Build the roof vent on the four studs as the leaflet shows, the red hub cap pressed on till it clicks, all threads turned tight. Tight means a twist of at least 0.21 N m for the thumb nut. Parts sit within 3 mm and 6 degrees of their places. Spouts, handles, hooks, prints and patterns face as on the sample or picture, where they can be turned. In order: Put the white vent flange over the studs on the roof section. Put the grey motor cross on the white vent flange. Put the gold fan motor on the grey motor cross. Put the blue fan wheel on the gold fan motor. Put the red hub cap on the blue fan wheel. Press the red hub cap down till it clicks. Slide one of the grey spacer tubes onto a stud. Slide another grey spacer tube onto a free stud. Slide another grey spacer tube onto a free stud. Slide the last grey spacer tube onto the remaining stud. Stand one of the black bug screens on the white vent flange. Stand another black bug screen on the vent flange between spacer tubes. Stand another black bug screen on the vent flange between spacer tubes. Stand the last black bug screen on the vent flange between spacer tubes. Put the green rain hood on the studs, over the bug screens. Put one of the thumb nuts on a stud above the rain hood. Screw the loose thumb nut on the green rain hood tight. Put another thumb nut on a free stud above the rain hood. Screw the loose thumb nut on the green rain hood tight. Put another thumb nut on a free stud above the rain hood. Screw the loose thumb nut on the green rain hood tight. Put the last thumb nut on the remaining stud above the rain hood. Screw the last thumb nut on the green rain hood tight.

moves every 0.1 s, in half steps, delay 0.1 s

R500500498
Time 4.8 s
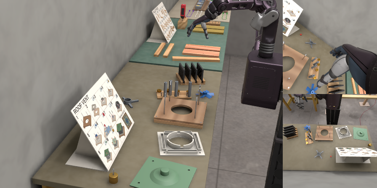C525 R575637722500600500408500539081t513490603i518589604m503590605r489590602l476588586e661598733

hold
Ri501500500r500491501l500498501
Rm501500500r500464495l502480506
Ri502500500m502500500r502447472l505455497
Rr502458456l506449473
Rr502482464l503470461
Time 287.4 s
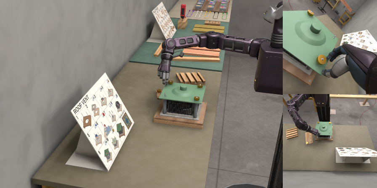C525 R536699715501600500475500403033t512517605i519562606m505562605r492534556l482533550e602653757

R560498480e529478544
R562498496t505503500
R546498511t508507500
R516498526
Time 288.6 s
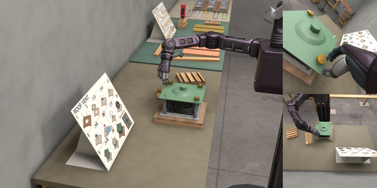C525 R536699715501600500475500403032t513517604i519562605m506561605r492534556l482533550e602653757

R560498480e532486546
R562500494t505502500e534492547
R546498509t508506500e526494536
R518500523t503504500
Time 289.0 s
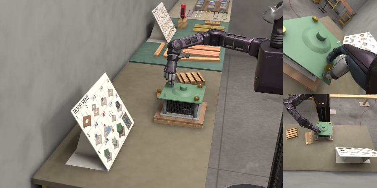C525 R546699712500600500475500403035t510514605i520561605m506561605r492534556l482533550e607650764

R483500531t500501500
R456500529
R442500515
R442500503
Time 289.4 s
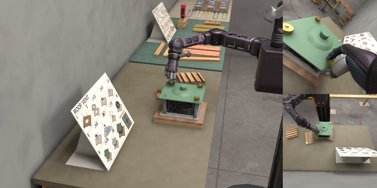C525 R545699717501600500475500403034t513517604i520561605m506566606r492534556l482533550e608651765

R457500487m499497499
R485498470
R520498462
R547498466e521488533
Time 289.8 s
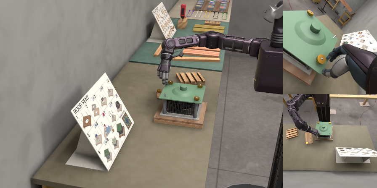C525 R536699715501600500475500403032t513517604i520562605m505561605r492534556l482533550e602652757

R562498482m500501500e530484546
R562498494t505502500e536484547
R546496509t508506500
R516500524t503503500
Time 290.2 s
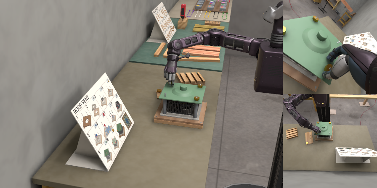C525 R546699712500600500475500403035t511514604i520562605m505562605r492534556l482533550e607649764

R481500531t500501500
R456500529
R442500515m500499500
R441500501m500494499
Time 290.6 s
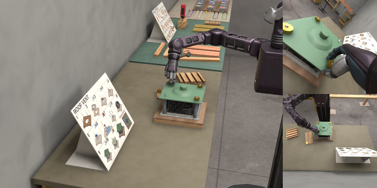C525 R545699717501600500475500403035t513517604i520562605m506567606r492534556l482533550e608651765

R459500486
R487500470m500499500
R520498462e505490507
R545498466e523484533
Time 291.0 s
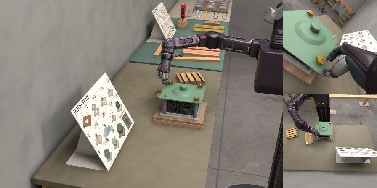C525 R536699715501600500475500403032t513517604i520562605m506561605r492534556l482533550e602652757

R560498482e534482547
R562500494
R546498509t507506500
R516498524
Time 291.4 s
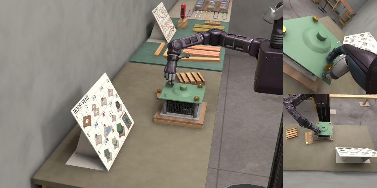C525 R546699712500600500475500403035t511514604i520562605m505561605r492534556l482533550e607649764

R481500531t501501500
R456500529
R442500515t499500500
R444502503
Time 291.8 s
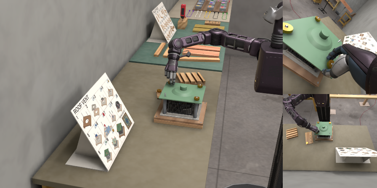C525 R544699717501600500475500403034t513517604i520562605m506566606r492534556l482533550e608651765

R459500486
R487500470
R520498460e503488506
R545498466
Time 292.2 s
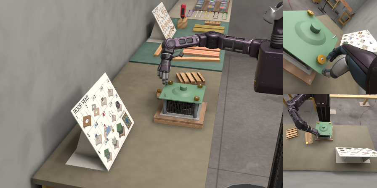C525 R536699715501600500475500403032t512517604i520562605m505561605r492534556l482533550e602652757

R560498482
R562500494t505502500
R546498509t508506500
R516498524
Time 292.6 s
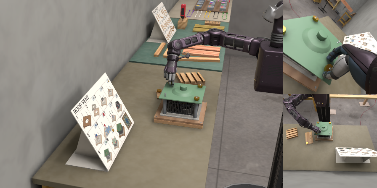C525 R546699712500600500475500403035t510514604i520562605m505561605r492534556l482533550e607650764

R481500531t501501500
R456500529t499500500
R444498515
R444500503
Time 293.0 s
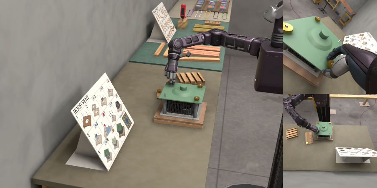C525 R544699717501600500475500403034t513517604i520562605m506566606r492534556l482533550e608651765

R459500486
R485500470
R520498462e505488505
R545498464e521484531
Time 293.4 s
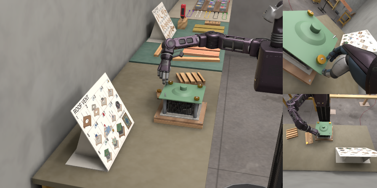C525 R536699715501600500475500403032t513517604i520562605m505561605r492534556l482533550e602652757

R562498480e532480546
R562500494t505502500
R546498509t509507501
R516498524
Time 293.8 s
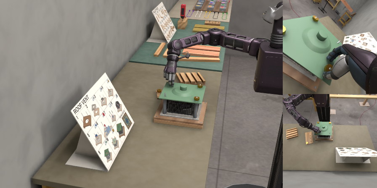C525 R546699712500600500475500403035t510514604i520562605m505561605r492534556l482533550e607649764

R481500533t501501500
R464500528
R467500499t499499500
R481500483
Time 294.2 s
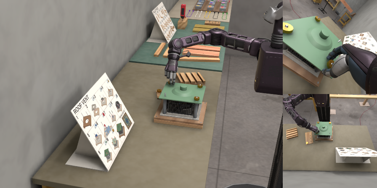C525 R545699716501600500475500403034t513517605i520562605m506567606r492534556l482533550e608650765

R493500483m499496499
Rm500499500
hold
Rm500501500
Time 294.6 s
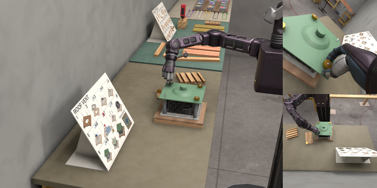C525 R542699715501600500475500403032t513517605i520562605m505561605r492534556l482533550e606651762

Rt500503500i500497500m500498500
Rt500506500i500495500m500495500
R501500496i500495500
R501500496500500502500t500503500i500495500m500495500
Rt500500499i500495500m500495500
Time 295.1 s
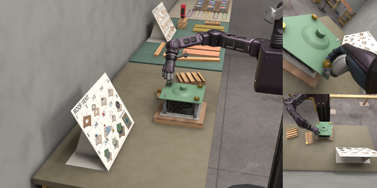C525 R542699715501600500475500403025t513520605i520557605m505557605r492534556l482533550e606651762

Ri500494500m500495500
R502500498t500505499i500498499m500499499
Rt501518496i499495498m500495497r500500498l500500499
R502500500500508500500t503528491i498490496m499491495l500500498
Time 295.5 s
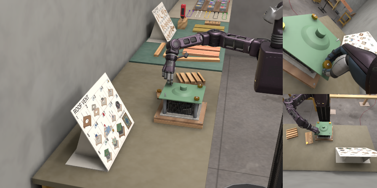C525 R542699714500600500475500403023t513518604i520553606m505554606r492534556l482533550e606651763

R502500498500528500500t503530489i498487495m499488495r500500497l501500498
R501498496500548500500i498486495l501500498e520476525
R499498496500558500500m500487494r500500498l501500498
R500500498500560500500r500500498l500500498e519456517
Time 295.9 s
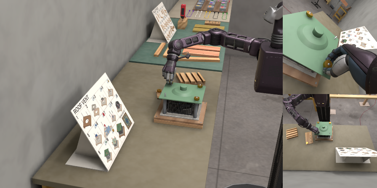C525 R542700714500600500460500409019t511522604i520553605m505554605r492534553l483533548e608649765

R500500498500560500500r500500498l500500498
R500500498500562500500
R500498498500562500500t507528489i498488496m499486494r500500498l500501498e506434487
R500498498498562500500
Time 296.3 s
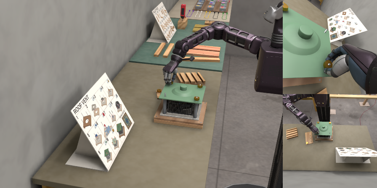C525 R542700714500600500427500432019t509522604i520552605m506555605r492534551l482533545e611640767

R500500500500562500500e499460482
R500500500500562500500t510528489r500501498l500501499
R500500500500562500500
R500498500500562500500
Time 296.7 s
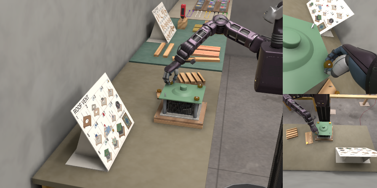C525 R542700714500600500406500467019t509523604i520552605m505555605r492534549l482534544e611631764

R500498500500562500500
R500500500500560500500t510527490m499484493r500501499
R502500502500546500500
R502500502500532500500t512528489
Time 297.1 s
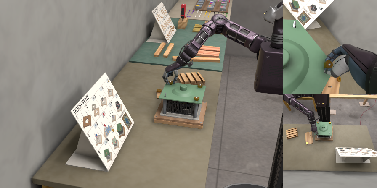C525 R542699714500600500400500506019t509523604i520552605m505556605r492535548l482535543e608630759

R502500500500522500500e491492481
R502500500500522500500
R502498500500522498500
R502498502500522498500t514528489i497488495m499483492
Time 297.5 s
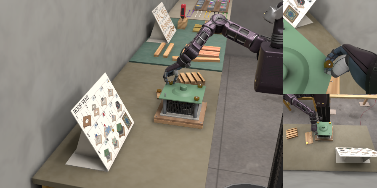C525 R542700714499600500403499523018t508523604i521552605m505556605r492536547l482535543e606628756

R502500502500522500500
R502498500500494500500
hold
Rt515528488i496488495
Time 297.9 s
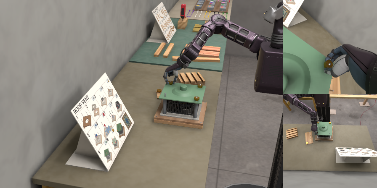C525 R542700714499600500405499531018t509523604i521551605m504556605r492536547l482535543e606628754

R502498498500502500500
hold
Rt508517494i498492497m501490496
Rt497501500i500499500m500498500
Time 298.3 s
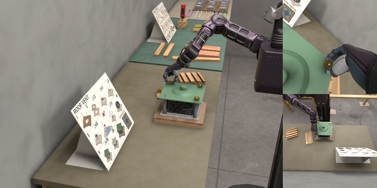C525 R542699714500600500404500527017t516525604i520552605m503555605r492536547l482535543e606629755

Rt493493501i501503500m500502500
Rt493492501i501505500m500504500
Rt493490500i500510500m500507499r500500501l500500501
Rt495490500i500513500m501510500r500498503l500499503
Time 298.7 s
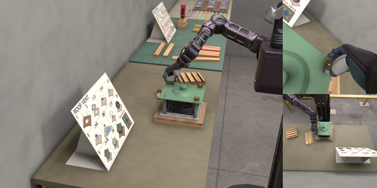C525 R542699714500600500404500528022t516521604i521555605m503558605r492536547l482535543e606629755

Rt498494500i499509500m501506500r500499505
Rt500498500i499503500m501502500r500499503l500499504
Rm501499500r500500502
Rr500500502l501499503
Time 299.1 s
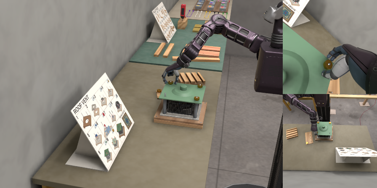C525 R542699714500600500404500528041t512513604i521566605m504566605r492534551l482533547e606629755

R502496498
R502484498r500500502
R500468502500496500500l500500501
R497454517500488500500r500500502
